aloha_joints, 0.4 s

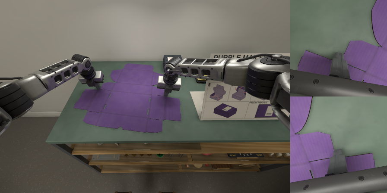R joints 79 17 -107 60 -96 61 -124, 571 -117 14, 16 1 -99, -14 -99 -3, 0. L joints 65 28 -73 46 66 -64 23, 627 278 14, 26 0 -97, 7 -100 2, 0. Torso joints 436. Base. Head 0 49. Camera 118 0 506, 66 0 -75, 0 -100 0
[1.136, 0.486, -1.277, 0.810, 1.151, -1.119, 0.400, 0.00, 1.381, 0.294, -1.863, 1.045, -1.675, 1.065, -2.172, 0.00, 0.436, 0.000, 0.000, 0.000, 0.001, 0.849]

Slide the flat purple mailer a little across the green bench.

[1.104, 0.563, -1.274, 0.927, 1.172, -1.133, 0.333, 0.00, 1.404, 0.377, -1.912, 1.347, -1.772, 1.077, -1.840, 0.00, 0.435, 0.000, 0.000, 0.000, 0.003, 0.848]
